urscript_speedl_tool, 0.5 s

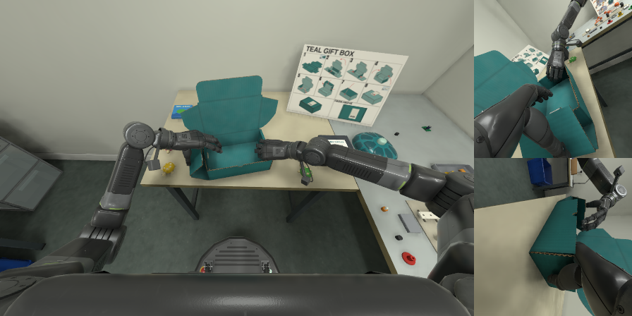R 116 531 405, -14 71 69, -99 -6 -15, 4, tips 10 38 125, 21 56 123, 5 58 123, -13 58 122, -28 60 109. L -115 472 338, 27 96 10, -90 29 -33, 96, tips 13 21 119, 21 -105 124, 4 -106 126, -12 -106 122, -27 -99 105. Base. Head 0 52. Camera 557, 0 82 57, 100 0 0

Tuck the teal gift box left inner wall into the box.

speedl(in_tool([0.000, 0.000, 0.000, 0.00, 0.00, 0.00]), a=5) # right
rq_move(254) # right
set_thumb([0.000, 0.000, 0.000]) # right
set_index([0.000, 0.000, 0.000]) # right
set_middle([0.000, 0.000, 0.000]) # right
set_ring([0.000, 0.000, 0.000]) # right
set_little([0.000, 0.000, 0.000]) # right
speedl(in_tool([0.002, -0.015, -0.016, 0.19, 0.01, 0.06]), a=5) # left
rq_move(0) # left
set_thumb([0.005, -0.020, 0.005]) # left
set_index([0.000, 0.000, 0.000]) # left
set_middle([0.000, 0.000, 0.000]) # left
set_ring([0.000, 0.000, 0.000]) # left
set_little([-0.001, -0.002, -0.001]) # left
set_base([0.000, 0.000, 0.000])
set_head([0.00, 0.00])
